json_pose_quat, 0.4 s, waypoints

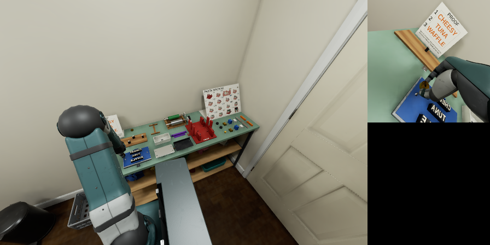R 197 -498 61, 0 0 -100, 24 -97 0, 11, tips 15 28 124, 15 64 125, 6 45 65. Base. Head -105 41. Camera -82 92 797, -20 -73 -66, -97 26 0
{"arm": {"position": [0.197, -0.498, 0.061], "rotation": [0.002, 0.993, 0.120, 0.000], "gripper": 0.011, "thumb": [0.015, 0.028, 0.124], "index": [0.015, 0.064, 0.125], "middle": [0.006, 0.045, 0.065]}, "base": [0.000, 0.000, 0.000], "head": [-1.834, 0.721]}

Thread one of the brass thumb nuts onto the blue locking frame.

{"arm": {"position": [0.195, -0.486, 0.047], "rotation": [0.002, 0.993, 0.120, 0.001], "gripper": 0.000, "thumb": [0.016, 0.035, 0.123], "index": [0.016, 0.058, 0.124]}}
